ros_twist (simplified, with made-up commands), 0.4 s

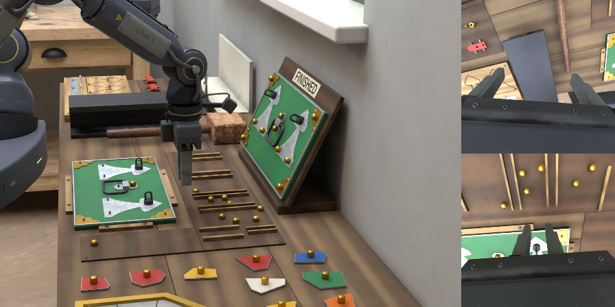R 516 -43 65, -1 0 -100, 33 -94 0, 23. L 330 451 228, 0 0 -100, 0 -100 0, 110. Base. Camera 775 -1411 590, -12 94 -32, 99 13 1

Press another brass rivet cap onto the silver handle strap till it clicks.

right_twist: {linear: {x: 0.156, y: -0.101, z: -0.024}, angular: {x: 0.00, y: -0.01, z: -0.01}}
right_gripper: {position: 0.023}
left_twist: {linear: {x: 0.000, y: 0.000, z: 0.000}, angular: {x: 0.00, y: 0.00, z: 0.00}}
left_gripper: {position: 0.110}
cmd_vel: {linear: {x: 0.000, y: 0.000}, angular: {z: 0.000}}
